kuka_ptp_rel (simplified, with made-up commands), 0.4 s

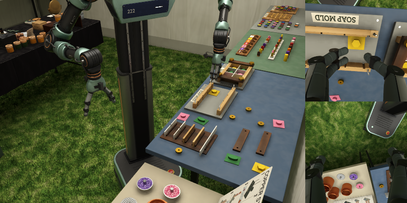R joints -28 33 132 29 -98 -91, 270 -309 192, 0 0 -100, -38 92 0, 126, tips 0 -75 146, 12 74 147, -12 74 147. L joints -60 68 123 37 -50 -15, 176 393 125, 2 -3 -100, -58 81 -3, 32, tips 0 25 145, 12 -24 146, -12 -24 146. Torso joints 931. Base. Camera 1320 -484 881, -77 32 -55, 41 91 -4

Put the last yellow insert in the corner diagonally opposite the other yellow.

R: PTP_REL {A1 0.19, A2 -0.26, A3 -0.12, A4 -0.15, A5 -0.20, A6 -0.20}
L: PTP_REL {A1 -0.19, A2 0.57, A3 0.11, A4 0.08, A5 0.22, A6 0.50}
L: GRIP(32.7)
